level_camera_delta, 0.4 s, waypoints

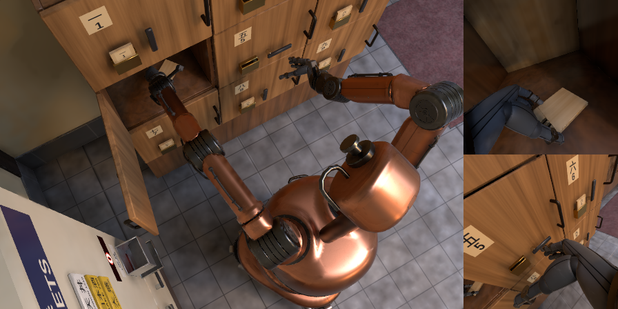R 160 1252 675, -88 43 19, 38 41 83, 81, tips 13 -10 103, 18 89 104, 3 90 105, -11 90 102. L -272 1452 756, 25 90 35, 82 0 -58, 41, tips 12 1 106, 13 -68 105, 5 -38 53, -9 -36 48. Camera 1471, -1 95 30, 100 1 0

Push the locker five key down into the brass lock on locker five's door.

R500499500 L497499482485528514485t501480501i502520496m500500500r500501501
